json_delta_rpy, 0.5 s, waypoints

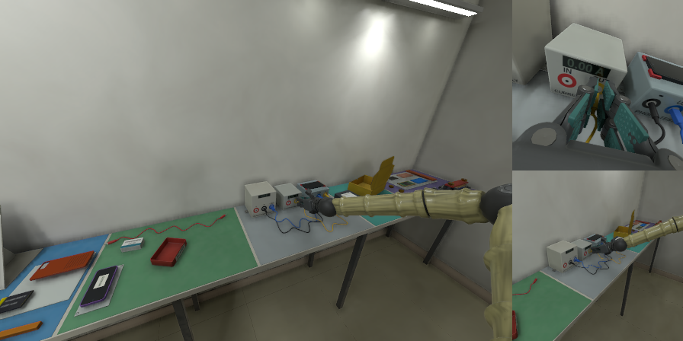R 909 -440 73, 89 12 -44, 14 -99 1, 11. Camera 141 -20 638, 90 -18 -40, -20 -98 0

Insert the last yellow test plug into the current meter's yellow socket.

{"arm": {"position": {"x": 8.8, "y": 1.8, "z": 0.5}, "rotation": {"roll": 0.0, "pitch": -0.1, "yaw": 0.0}, "grip": 0.00}}
